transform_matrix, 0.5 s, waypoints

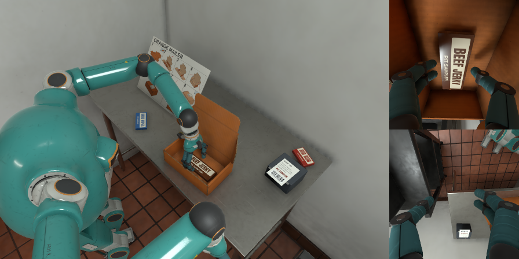R 383 -450 245, 14 5 -99, -39 92 -1, 78, tips 0 -48 146, 12 46 147, -12 47 147. L 491 -37 40, 11 -19 -98, 88 47 1, 65, tips 0 41 145, 12 -41 147, -12 -40 147. Base. Camera 253 -648 972, 23 63 -74, 95 -32 2
right matrix: -0.912 -0.387 0.136 0.383 -0.384 0.922 0.047 -0.450 -0.143 -0.009 -0.990 0.245; gripper: 0.078; thumb: 0.000 -0.048 0.146; index: 0.012 0.046 0.147; middle: -0.012 0.047 0.147
left matrix: -0.456 0.884 0.106 0.491 0.864 0.468 -0.186 -0.037 -0.214 0.007 -0.977 0.040; gripper: 0.065; thumb: 0.000 0.041 0.145; index: 0.012 -0.041 0.147; middle: -0.012 -0.040 0.147
base: 0.000 0.000 0.000

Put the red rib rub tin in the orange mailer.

right matrix: -0.912 -0.387 0.136 0.383 -0.384 0.922 0.047 -0.450 -0.144 -0.009 -0.990 0.245; thumb: 0.000 -0.049 0.146; index: 0.012 0.047 0.147
left matrix: -0.481 0.871 0.105 0.475 0.852 0.492 -0.182 -0.030 -0.210 0.002 -0.978 0.129; middle: -0.012 -0.041 0.147
